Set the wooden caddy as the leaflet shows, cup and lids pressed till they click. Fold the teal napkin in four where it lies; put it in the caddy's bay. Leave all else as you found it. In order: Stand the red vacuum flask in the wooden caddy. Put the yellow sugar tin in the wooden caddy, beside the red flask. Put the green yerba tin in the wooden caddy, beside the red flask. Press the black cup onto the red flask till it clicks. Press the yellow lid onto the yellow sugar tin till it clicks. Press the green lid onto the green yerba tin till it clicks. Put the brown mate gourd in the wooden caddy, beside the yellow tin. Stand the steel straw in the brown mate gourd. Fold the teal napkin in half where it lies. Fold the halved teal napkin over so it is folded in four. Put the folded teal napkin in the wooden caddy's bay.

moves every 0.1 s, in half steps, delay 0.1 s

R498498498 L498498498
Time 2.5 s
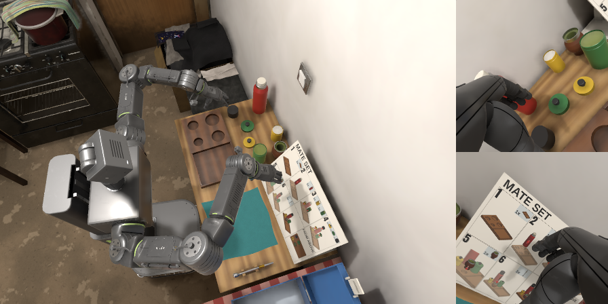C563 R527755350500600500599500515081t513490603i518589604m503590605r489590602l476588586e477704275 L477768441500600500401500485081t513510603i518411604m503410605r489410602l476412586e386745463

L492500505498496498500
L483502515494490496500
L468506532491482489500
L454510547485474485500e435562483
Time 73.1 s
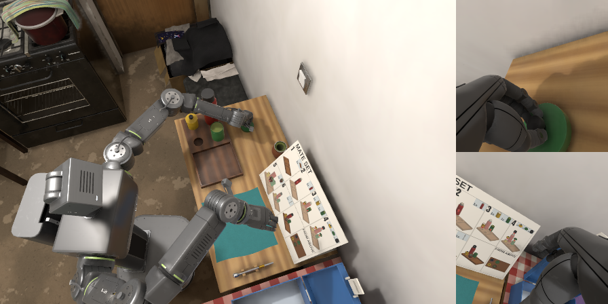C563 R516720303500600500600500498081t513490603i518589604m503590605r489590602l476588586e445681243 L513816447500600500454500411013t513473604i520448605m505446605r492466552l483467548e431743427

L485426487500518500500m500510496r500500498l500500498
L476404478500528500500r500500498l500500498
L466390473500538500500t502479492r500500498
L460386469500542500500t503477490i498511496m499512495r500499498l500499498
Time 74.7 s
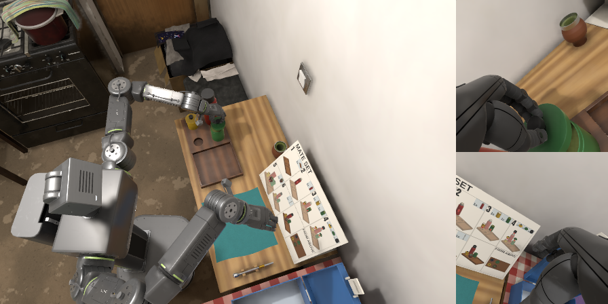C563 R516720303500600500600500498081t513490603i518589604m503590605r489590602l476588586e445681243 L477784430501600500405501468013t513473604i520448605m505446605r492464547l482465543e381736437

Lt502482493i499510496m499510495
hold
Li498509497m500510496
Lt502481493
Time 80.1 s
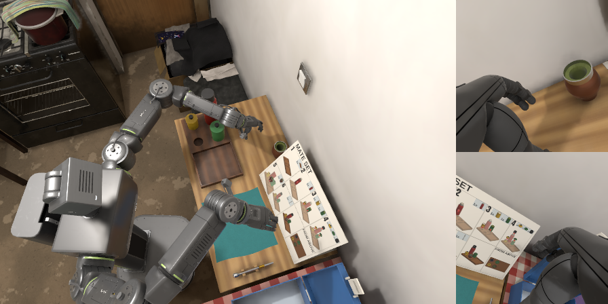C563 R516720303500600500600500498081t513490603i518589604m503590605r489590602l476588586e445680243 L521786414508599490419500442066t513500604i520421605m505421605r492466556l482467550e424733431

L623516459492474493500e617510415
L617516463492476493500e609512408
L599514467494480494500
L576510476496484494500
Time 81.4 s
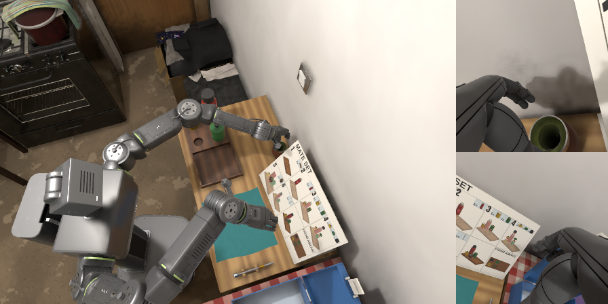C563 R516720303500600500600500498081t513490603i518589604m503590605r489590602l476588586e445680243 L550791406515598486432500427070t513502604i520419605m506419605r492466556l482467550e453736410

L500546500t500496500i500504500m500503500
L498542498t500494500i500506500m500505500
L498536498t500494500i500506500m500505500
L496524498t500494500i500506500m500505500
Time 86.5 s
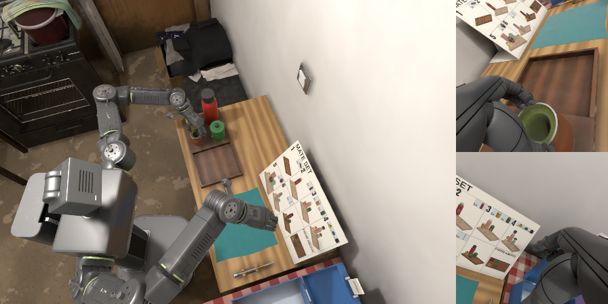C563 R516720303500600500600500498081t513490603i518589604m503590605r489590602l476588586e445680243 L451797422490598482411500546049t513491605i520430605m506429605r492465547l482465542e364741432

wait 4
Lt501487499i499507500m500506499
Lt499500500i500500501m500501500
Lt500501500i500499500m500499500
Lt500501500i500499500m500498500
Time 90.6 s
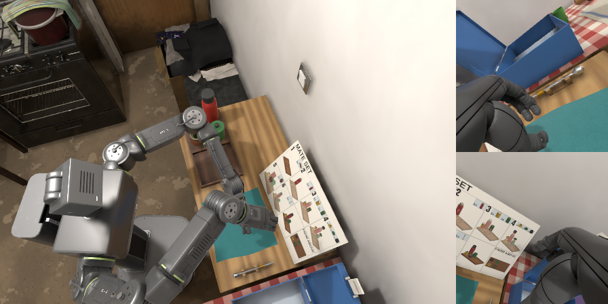C563 R516720302500600500600500498081t513490603i518589604m503590605r489590602l476588586e445680243 L507800310503597477452521585022t513477604i520442605m505442605r491466555l482467549e458738403

L560526372497520488500t500503501e542564371
L560528376497518488500e530570366
L559528382497518490500e519570361
L550526397497516490500
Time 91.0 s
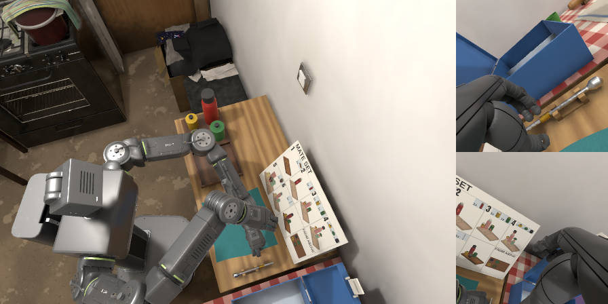C563 R516720302500600500600500498081t513490603i518589604m503590605r489590602l476588586e445680243 L518804290506597476464525590024t513479605i520442606m505442605r491466555l482467550e466747383

L538520421497512492500
L524514448
hold
hold
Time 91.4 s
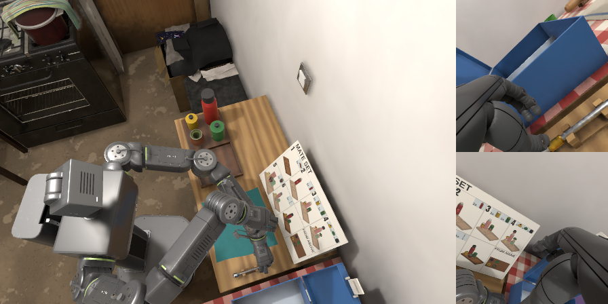C563 R516720302500600500600500498081t513490603i518589604m503590605r489590602l476588586e445681243 L524807277507596474470527592025t513479605i520442606m505442605r491466555l482467550e467755365

L500500500500500498500
hold
hold
L500514504
L500530506
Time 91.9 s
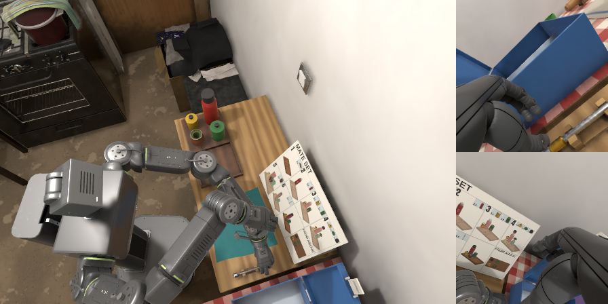C563 R516720302500600500600500498081t513490603i518589604m503590605r489590602l476588586e445681243 L525808276508596474471527592025t513479605i520442606m505442605r491466555l482467550e467756363

L499544508500498500500
L498548506t500497500i500504500m500503500
L498546504t500494500i500506500m500505500
L498538502i500507500m500505500
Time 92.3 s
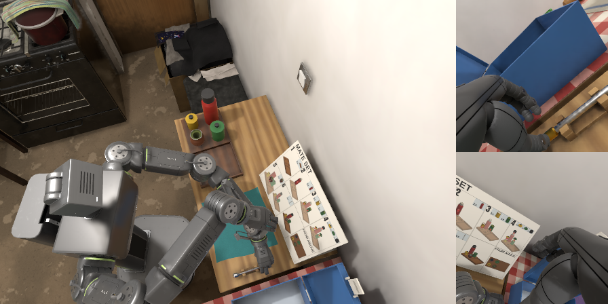C563 R516720302500600500600500498081t513490603i518589604m503590605r489590602l476588586e445681243 L525813277508596474470527591023t513479605i520443606m505443605r491466555l482467550e466760362

L498524502t500495500i500507500m500505500
Lt500495500i500507500m500505500
Lt500495500i500507499m500505500
Lt500500499i500502499m500505500
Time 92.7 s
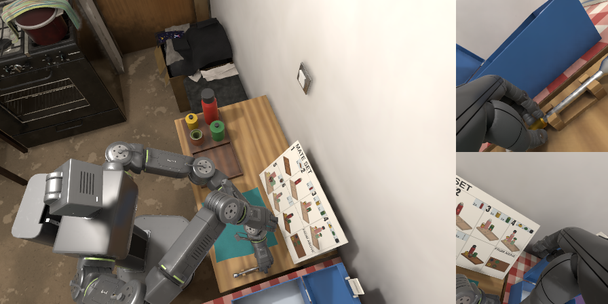C563 R516720302500600500600500498081t513490603i518589604m503590605r489590602l476588586e445681243 L525819277508596474470527591010t513473605i520450606m505449605r491466555l482467550e464763360

Lt500495498i499505498m500502499
Lt501490497i498506498m500502498r500500499l500500499
Lt501486496i498507498m499503498r500500497l501500498
Lt501487496m499504498
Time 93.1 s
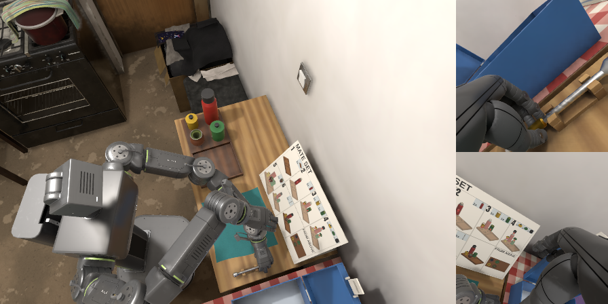C563 R516720302500600500600500498081t513490603i518589604m503590605r489590602l476588586e445681243 L525819277508596474470527591008t513473604i520452606m506451605r491466555l482467550e464763360

Lt501489497i499508498r500500498l501500498
Lr500500498l501500498
Li499508497r500500498
Lr500500498l500500498
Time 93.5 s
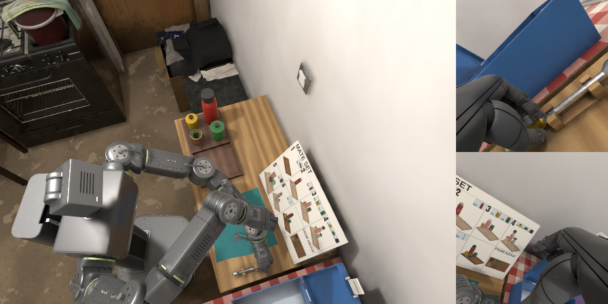C563 R516720302500600500600500498081t513490603i518589604m503590605r489590602l476588586e445681243 L525819277508596474470527591007t512472605i520452606m505451605r492466552l483467547e464763360

hold
Lr500500498l500500498
L498498502
hold
Lr500499498l500499499
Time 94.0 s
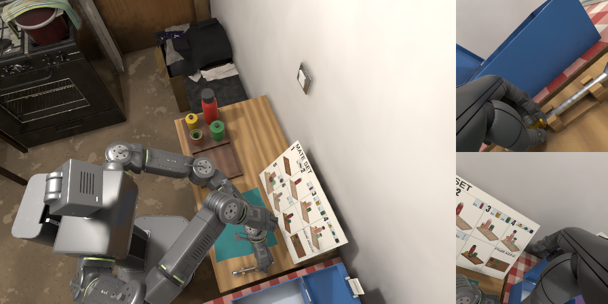C563 R516720302500600500600500498081t513490603i518589604m503590605r489590602l476588586e445681243 L525819278508596474470527591007t512472605i521453606m505451605r492466549l482467544e464763360

hold
hold
hold
Lt503488496r500499499l500499499
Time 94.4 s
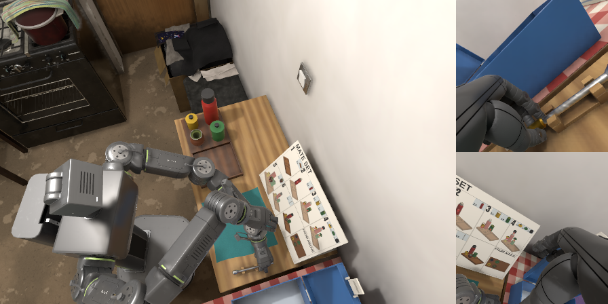C563 R516720302500600500600500498081t513490603i518589604m503590605r489590602l476588586e445681243 L525819278508596474470527591007t512472605i521453606m505451605r492466548l482466544e464763360

L498486502
L496464502
L497438508500500496500
L498420522503500492500e519442546
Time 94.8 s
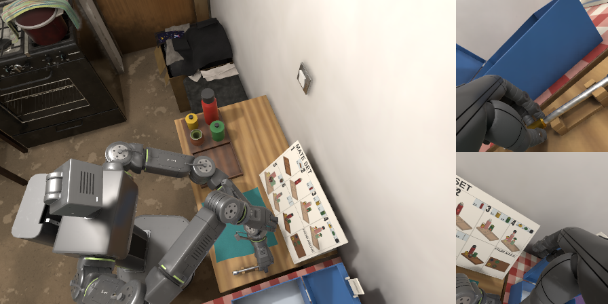C563 R516720302500600500600500498081t513490603i518589604m503590605r489590602l476588586e445681243 L525816278508596474470527591007t512472605i521453606m505451605r492465547l482465543e465762360

L503410544507498484500
L505402571512496477500
L505400591514496471500
L504400603515496467500
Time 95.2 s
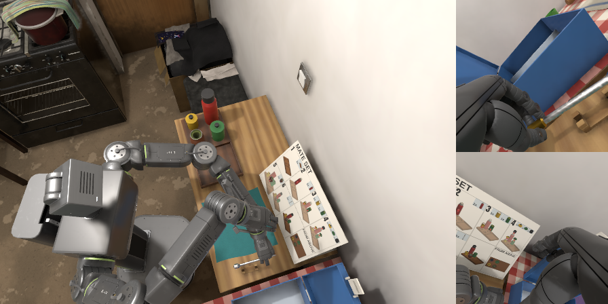C563 R516720302500600500600500498081t513490603i518589604m503590605r489590602l476588586e445680243 L526802285518596478471526592007t512472604i521453606m505451605r492465547l482465543e468751370

L500402608515496467500e484402601
L496406612517494465500
L489412618517494465500
L485418621517494465500
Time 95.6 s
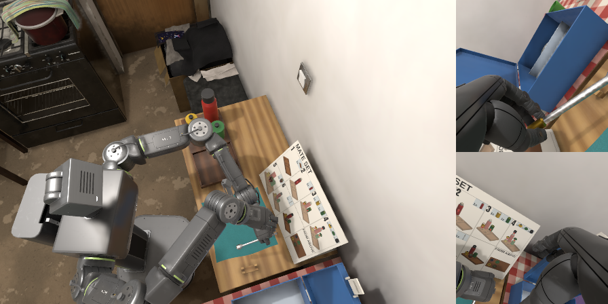C563 R516720302500600500600500498081t513490603i518589604m503590605r489590602l476588586e445680243 L527786303536592487473523594007t512472604i521453606m505451605r492465547l482465543e465735387

L479426625517496467500
L474436628517496467500
L470448632517496467500
L468458636517494467500
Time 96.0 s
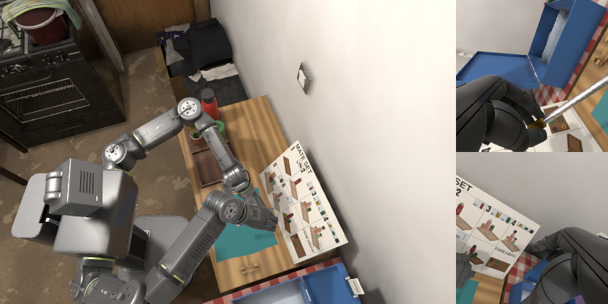C563 R516720302500600500600500498081t513490603i518589604m503590605r489590602l476588586e445680243 L524775323553585497475520595007t512472604i521453606m505451605r492465547l482465543e456727405

L463464638517494467500
L459470639517494467500e392506596
L452474637517496465500e383510589
L446478634517496467500
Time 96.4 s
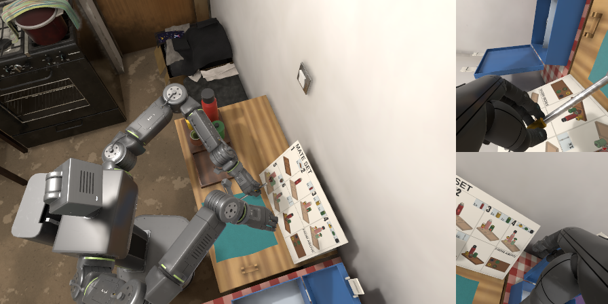C563 R516720303500600500600500498081t513490603i518589604m503590605r489590602l476588586e445680243 L519769346568573505475516596007t512472604i521453606m505451605r492465547l482465543e441727421

L438482632517494467500
L430484629517494467500
L422486624517494467500
L415488622516494469500
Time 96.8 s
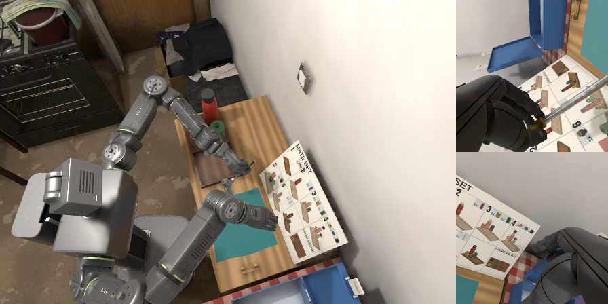C563 R516720303500600500600500498081t513490603i518589604m503590605r489590602l476588586e445681243 L509765367580559513476512596007t513472604i521453606m505451605r492465547l482465543e419731434

L409490617516494469500
L403494613516494469500
L397496609516496469500e320518488
L394500606516496469500e325484475
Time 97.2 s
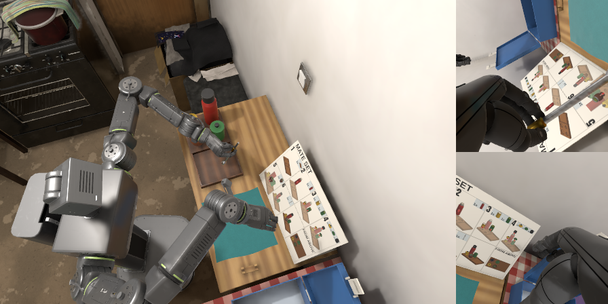C563 R516720303500600500600500498081t513490603i518589604m503590605r489590602l476588586e445681243 L494763385588543519475509596007t513472604i521453606m505451605r492465547l482465543e391737438

L390500604516494469500e341444460
L388500602517492467500e355412451
L384502598516494469500e376406442
L381502593516496469500e393418436
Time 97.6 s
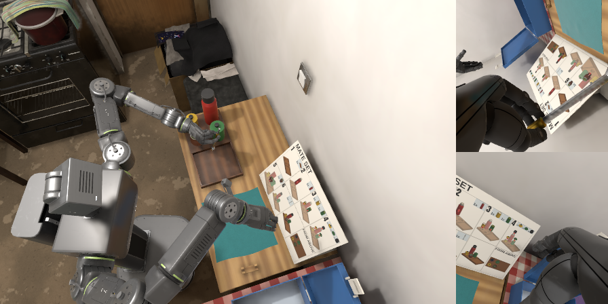C563 R516720303500600500600500498081t513490603i518589604m503590605r489590602l476588586e445681243 L477763402594525525473505596007t513472604i521453606m505451605r492465547l482465543e364731432

L381504589516496471500e407436435
L385506586516496471500e426454442
L398506573514496475500e443470452
L419506558511496481500
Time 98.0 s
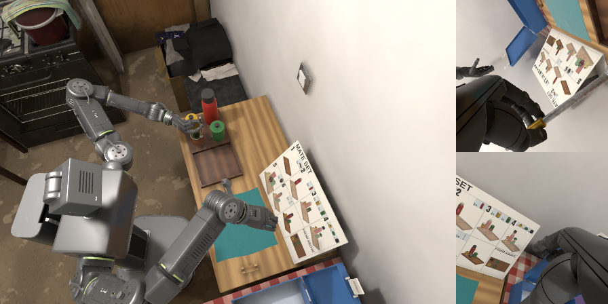C563 R516720303500600500600500498081t513490603i518589604m503590605r489590602l476588586e445681243 L458763415596508528472502596007t513472604i521453606m505451605r492465547l482465543e348720422

L445504540
L470502524504498494500
hold
hold
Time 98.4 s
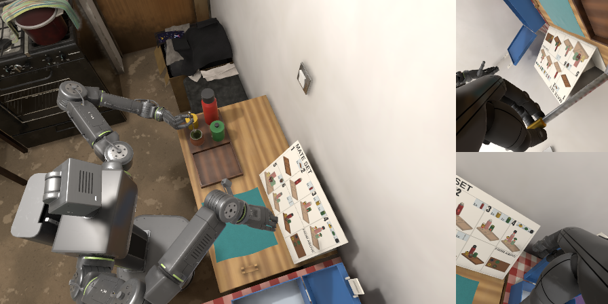C563 R516720303500600500600500498081t513490603i518589604m503590605r489590602l476588586e445681243 L450764422596500529471500596007t513472604i521453606m505451605r492465547l482465543e343718417

hold
hold
L500508494496500500500
L503518490492500499500
L503536490
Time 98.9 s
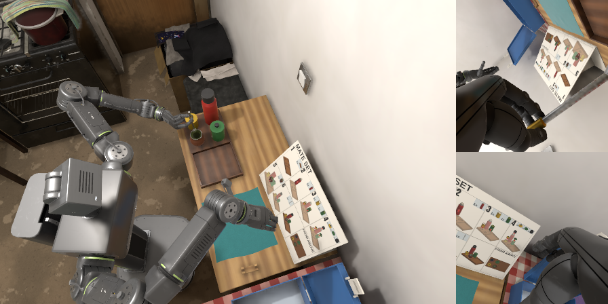C563 R516720303500600500600500498081t513490603i518589604m503590605r489590602l476588586e445681243 L450764422596500530470501596007t513472604i521453606m505451605r492465547l482465543e343718417

L502552494
L500562496
L498566498
L498566498
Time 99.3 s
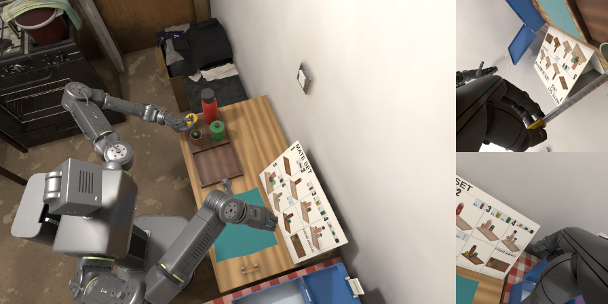C563 R516720303500600500600500498081t513490603i518589604m503590605r489590602l476588586e445681243 L450772421596501530470504595007t513472604i521453606m505451605r492465547l482465543e345723420

L498566498500500502500
L498560498
L498552498
L498534498
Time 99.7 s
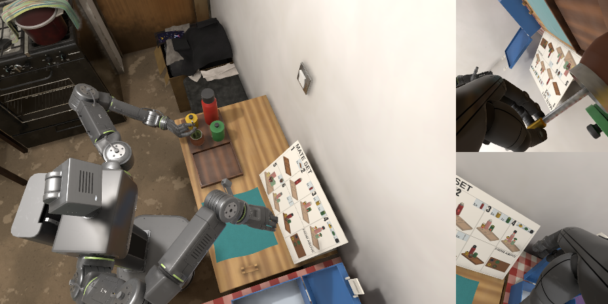C563 R516720303500600500600500498081t513490603i518589604m503590605r489590602l476588586e445681243 L450782421596501529471504595007t513472604i521453606m505451605r492465547l482465543e348730423

hold
hold
hold
hold
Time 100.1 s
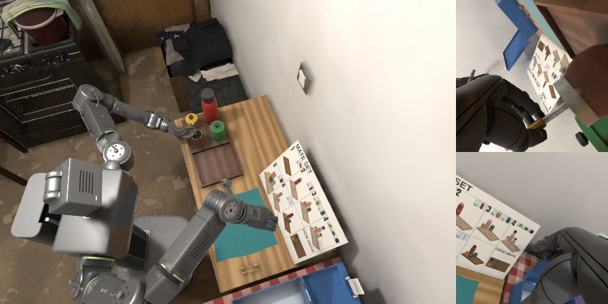C563 R516720303500600500600500498081t513490603i518589604m503590605r489590602l476588586e445681243 L450787421596501529470504595007t513472604i521453606m505451605r492465547l482465543e350732425

hold
hold
L498498498
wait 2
Lt502494499i499504499m500502499
Lt499500500i500501500m500501500
Lt500501500i500499500m500499500
Lt500501500i500498500m500498500
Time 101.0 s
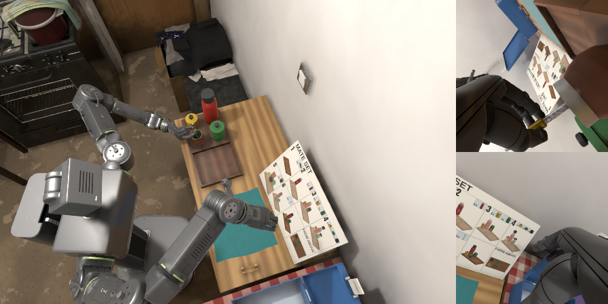C563 R516720303500600500600500498081t513490603i518589604m503590605r489590602l476588586e445681243 L450787421596502529470504595009t512473605i521452606m505451605r492465547l482465543e350732425

Lt500501500i500497500m500497500
Lt500502500i500497500m500497500
Lt500507499i499491499m500493500r500500501l500501503
Lt500505499r500501505
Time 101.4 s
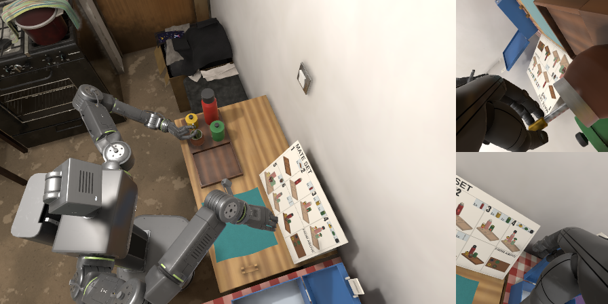C563 R516720303500600500600500498081t513490603i518589604m503590605r489590602l476588586e445681243 L450787421596501529470504595015t512475605i521449606m505447605r492465547l482465543e350732425

Lt500503500r500501504l500501505
Li500498500
L488498493r500501504
L469498490l500500501
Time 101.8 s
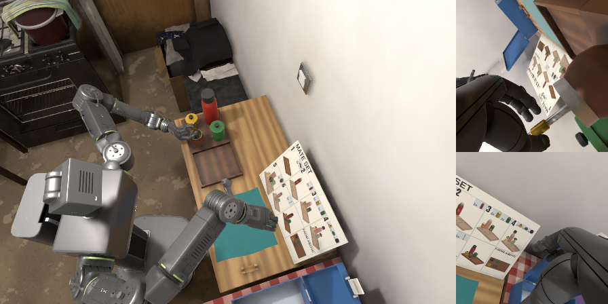C563 R516720303500600500600500498081t513490603i518589604m503590605r489590602l476588586e445681243 L450787421596501529470504595025t512480605i520441605m505442605r492466551l482466548e350732425

L455498485r500500503l500500501
L451498484l501501502
L459498487
hold
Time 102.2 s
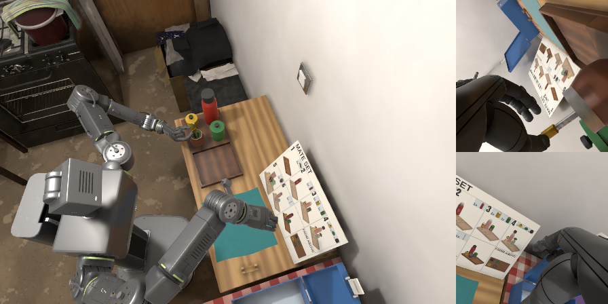C563 R516720303500600500600500498081t513490603i518589604m503590605r489590602l476588586e445681243 L444787419595502530470504595025t512479605i520441605m505442605r492466555l482467550e347730422

hold
hold
hold
hold
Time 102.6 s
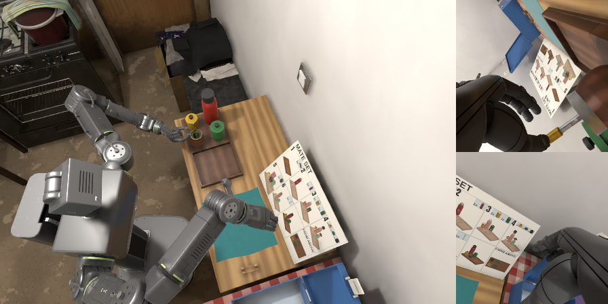C563 R516720303500600500600500498081t513490603i518589604m503590605r489590602l476588586e445681243 L442787418596502529470504595025t512479605i520441605m505442605r492466555l482467550e345729421

B499500501
B491496510
L496498498 B477490526
B464484542
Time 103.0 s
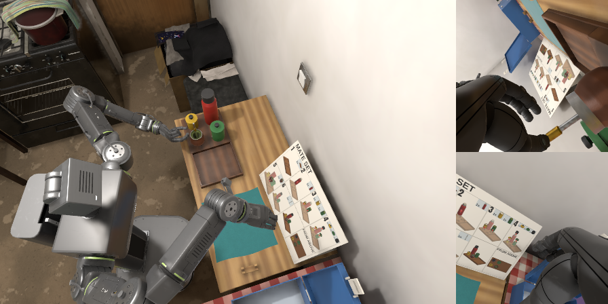C563 R515721305499600500600501500081t513490603i518589604m503590605r489590602l476588586e445681243 L439787419595502531469504595025t512479605i520441605m505442605r492466555l482467550e343729420

B457481549
B459482547
B468486537
B483493521
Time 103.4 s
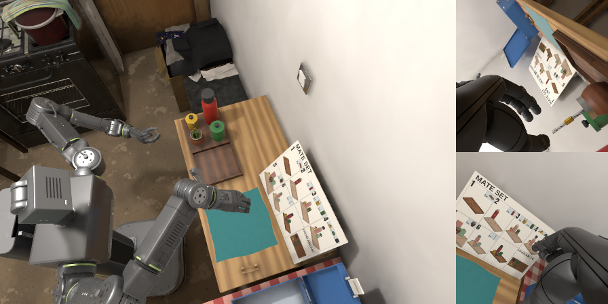C563 R494719315501600500599499514081t513490603i518589604m503590605r489590602l476588586e436681245 L403786418590501544456504590025t512479605i520441605m505442605r492466555l482467550e312728407

hold
hold
hold
hold
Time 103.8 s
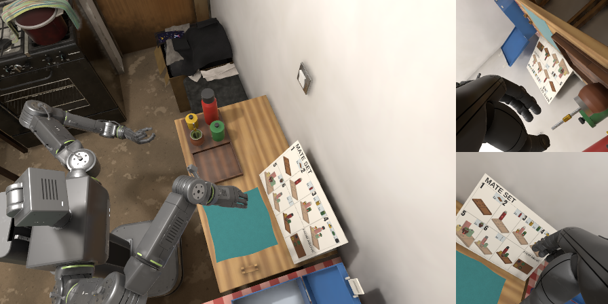C563 R495721318499600500599501516081t513490603i518589604m503590605r489590602l476588586e435681247 L401787418589502546454504589025t512479605i520441605m505442605r492466555l482467550e304729404

hold
hold
hold
hold
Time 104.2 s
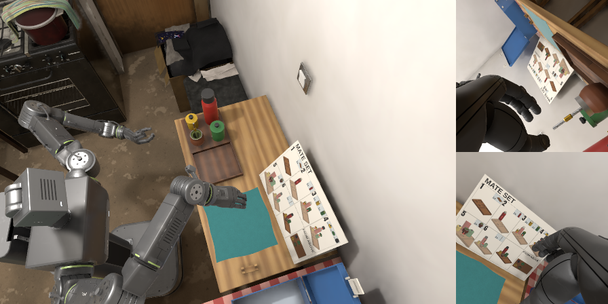C563 R493720317500600500599500516081t513490603i518589604m503590605r489590602l476588586e434681246 L400787418589501546454504589025t512479605i520441605m505442605r492466555l482467550e304729404

hold
L498498498
hold
hold
